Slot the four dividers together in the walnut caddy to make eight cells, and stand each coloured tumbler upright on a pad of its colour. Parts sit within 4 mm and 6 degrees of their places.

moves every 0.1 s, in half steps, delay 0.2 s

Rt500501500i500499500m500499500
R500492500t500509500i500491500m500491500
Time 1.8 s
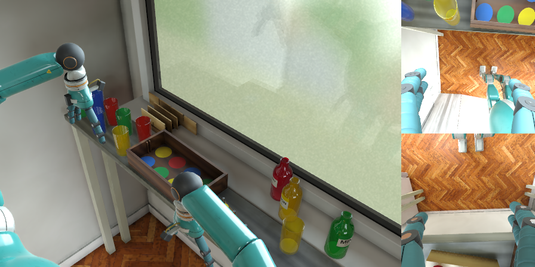C538 R492721403499600499429500571126t500425646i512574647m488574647e531672341 L415675477501600500571500429126t500575645i512426647m488426647e348641454

R500478500t500512500i500488500m500488500
R500458500t500511499i500489499m500489499
R500442500t500508499i500490499m500490499
R500438500t500506500i500489500m500489500
R499444498t500506500i500488500m500488500
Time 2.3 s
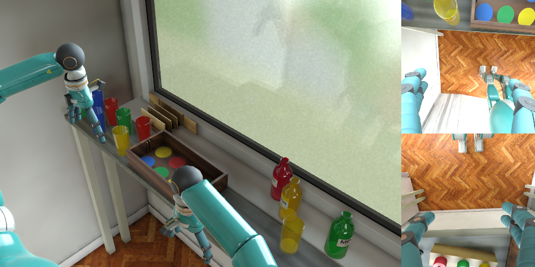C538 R491715403499600499429500571105t500438646i512560647m488560647e531670341 L415675477501600500571500429126t500575645i512426647m488426647e348641454

R499464498t500506500i500488500m500488500
R500486500t500507500i500495500m500495500
Rt500508500i500495500m500495500
Rt500509500
Rt500499500i500497500m500497500
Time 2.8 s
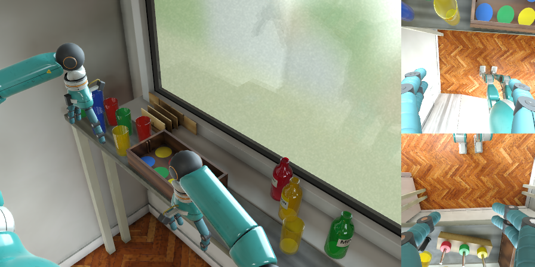C538 R491705403499600499429500571081t500448646i512546647m488546647e529664341 L415675477501600500571500429126t500575645i512426647m488426647e348641454

R500496500t500501500 L500496500
R499480498502500499500t500503500e495506504 L498480496502500499500e501510511
R497460499t500505500e490506507 L497454493505500496500e502510519
R497454499501500497500t500507500i500494500m500494500e482498504 L496450495e507504519
R500466500t500501500i500499500m500499500e479498501 L498468501498500501500e514500515
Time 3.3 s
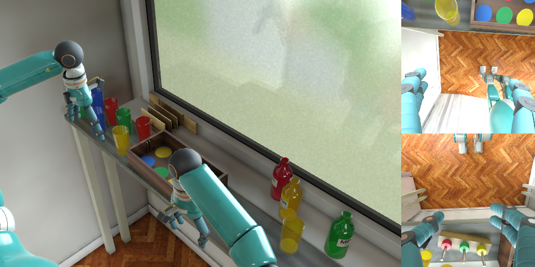C538 R491701403500600500429500571072t500454646i512543647m488543647e529665342 L415671477501600502571500429126t500575645i512426647m488426647e348642455

R503488501498500501500i500501500m500501500e483512502 L503494507495500504500e517504512
R504510505497500504500t500499500e492528506 L507514510
R504514503e499524507
L502502499
L498494496500500500500
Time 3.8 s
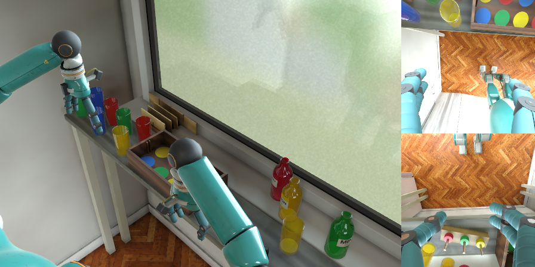C538 R491697403499600499429500571069t500456646i512542647m488542647e525666343 L415667478500600501571500429126t500575645i512426647m488426647e351642458

hold
hold
B503503499
B508508498
B512513497
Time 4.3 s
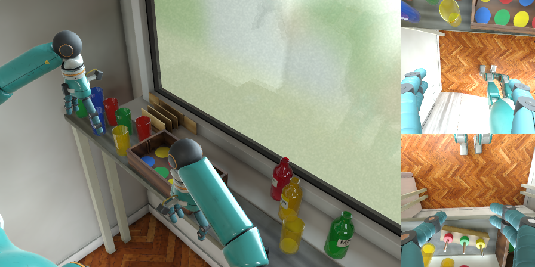C538 R492697403499600499429500570069t500456646i512542647m488542647e525668343 L415667477500600501571500429126t500575645i512426647m488426647e351643458

B516518497
L500502504 B520522496
B523525495
B526528494
B529532493
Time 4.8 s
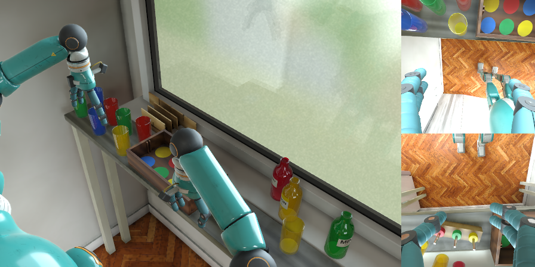C538 R492697414499600500430500571069t500456646i512542647m488542647e525668352 L416666489500600501570500428126t500575645i512426647m488426647e352643469

B531534492
B532535492
B533536493
B534537493
B534537492
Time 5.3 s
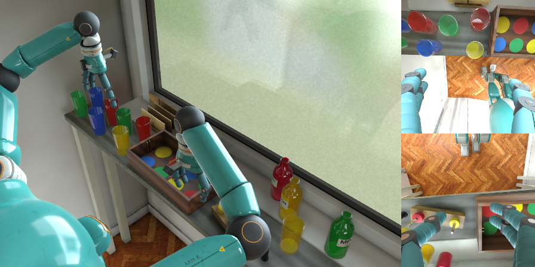C538 R493697436499600500432500573069t500456646i512542647m488542647e524667373 L420667514500600501568500426126t500575645i512426647m488426647e355643494

B534536492
B532535492
B530533493
B528530494
B525527494
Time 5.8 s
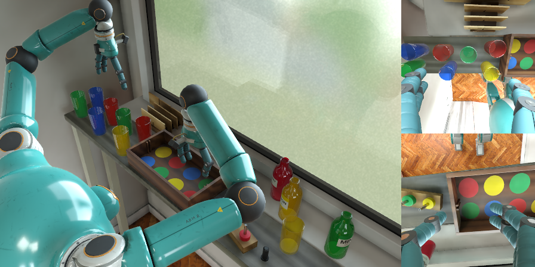C538 R495697461499600499434500575069t500456646i512542647m488542647e524667396 L424667540500600501566500425126t500575645i512426647m488426647e359643522

B522524495
B518520496
B514515497
B510511497
B506507498
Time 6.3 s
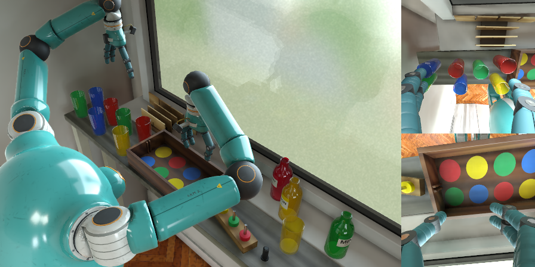C538 R497697477499600499436500576069t500456646i512543647m488543647e525667413 L427667558500600500564500423126t500575645i512426647m488426647e362643543

hold
hold
hold
hold
hold
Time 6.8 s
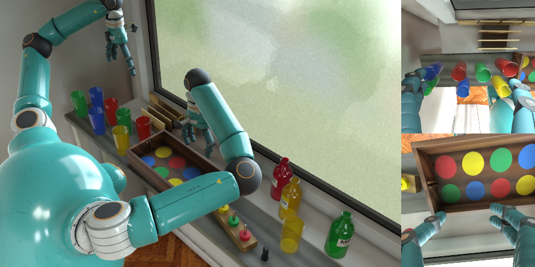C538 R497697479499600500436500577069t500456646i512543647m488543647e525667417 L428667560500600501564500423126t500575645i512426647m488426647e363643547

R516498483e511482472 L516514501503518501500t500498500i500502500m500502500
R536496460e520462439 L532528498506536499500t500490500i500510500m500510500
R560494436500498500500e525446404 L544538494509546500500t500488500i500512500m500512500
R576494417e521438381 L549540496511552499500t500489500i500511500m500511500
R583494409500498500500e512446377 L552544497511554499500t500492500i500511500m500511500
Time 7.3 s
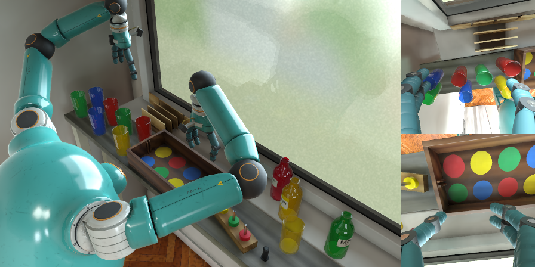C538 R502696474500600499436500577069t500456646i512543647m488543647e527664411 L432670560501600504549503413119t500569646i512433647m488433647e364643548

R584492407500498500500e505470385 L550544498510554497500t500494500i500511500m500511500
R584492407e500492394 L547544497510554497500t500495500i500511500m500511500
R586494406498498501500e495502402 L547544497509554500500t500494500i500511500m500511500
R586492407e490502409 L550542498509554500500t500493500i500511500m500511500
R586494407497498499500e485500418 L550544498511554499500t500492500i500511500m500511500
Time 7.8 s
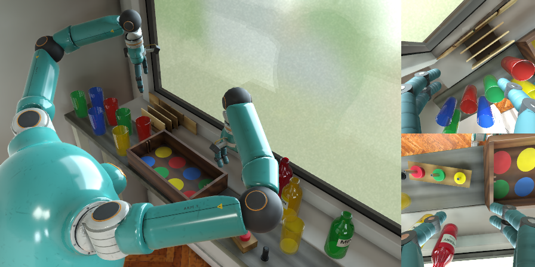C538 R525694449499600500434500576069t500456646i512543647m488543647e530653379 L446682560505599512501512401090t500556646i512450647m488450647e371647550

R586492407 L548544499510554497500t500491500i500512500m500512500
R584492407499498498500 L547542497510554497500t500491500i500512500m500512500
R581494410 L547544497511554499500t500491500i500512500m500512500
R576494417500498500500 L547544497511552499500t500492500i500512500m500512500
R558496437498498501500 L539540499508546498500t500489500i500513500m500513500
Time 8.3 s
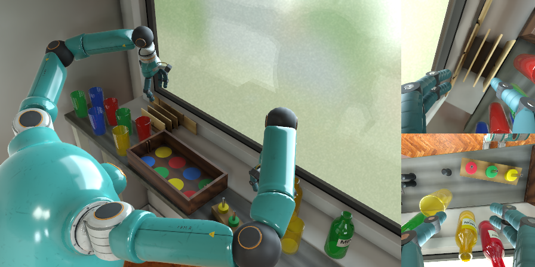C538 R548692423499600499433500574069t500456646i512543647m488543647e525654357 L460694559513598517452521415060t500544646i512467647m488467647e378652552

R538496459 L529530500506536499500t500488500i500513500m500513500
R517498481 L516516501504520500500t500487499i500506499m500506499
L504506500500506500500t500487499i500506499m500506499
Lt500487500
Lt500498499
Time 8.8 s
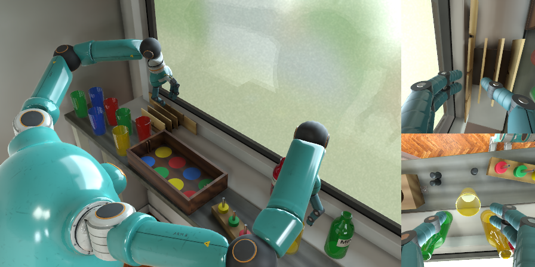C538 R559691410499600499432500574069t500456646i512543647m488543647e522654350 L468702559519597518428526436027t500527646i512483647m488483647e383657553

R501500502 Lt500492497i500509498m500509498
Lt500498499i500500501m500500501
Lt500491498i500504499m500504499
Lt500501502i500497501m500497501
L504506503t500500501i500500499m500500499
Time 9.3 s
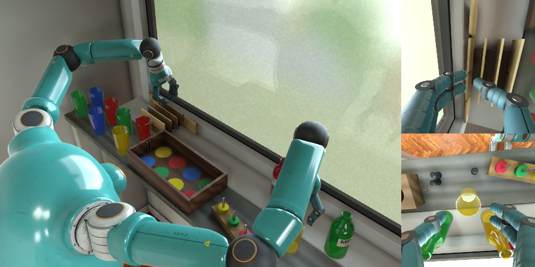C538 R559691410499600499432500574069t500456646i512543647m488543647e522654350 L468702559519597517428526435011t500516644i512489646m488489646e383657553

L511518508t500501502i500497501m500497501
L515528508
L512532507
L506534504
L501534502
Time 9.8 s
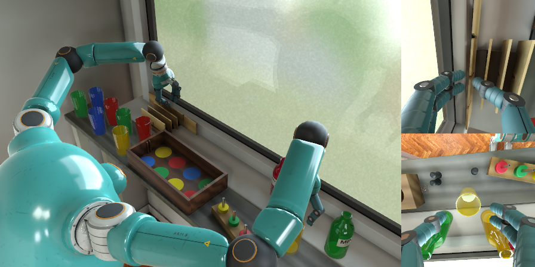C538 R559691411499600499432500574069t500456646i512543647m488543647e522654350 L470706560519597517428526435012t500515646i512487647m488487647e384658553

L500528500
L500522500
L500514500
hold
Lt500501500
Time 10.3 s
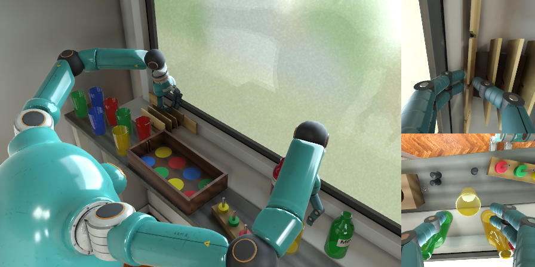C538 R559691411499600499432500574069t500456646i512543647m488543647e522654350 L471714560519597517428526435011t500515646i512486647m488486647e385662553

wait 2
Lt500496500i500505500m500505500
hold
Lt500496500i500505500m500505500
Lt500496501i500506500m500506500
Lt500498500i500506499m500506499
Lt500496498i500504498m500504498
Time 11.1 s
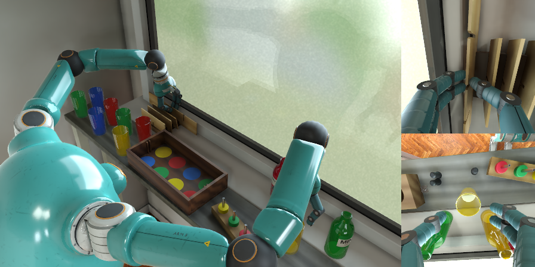C538 R559691411499600499432500574069t500456646i512543647m488543647e522654350 L471714560519597517428526435004t500510645i512490647m488490647e385662553

Lt500488493i500509495m500510495
L500502500t500480488i500514492m500514492
L500486500t500479488i500516492m500516492
L500460500
L501430497e504466494
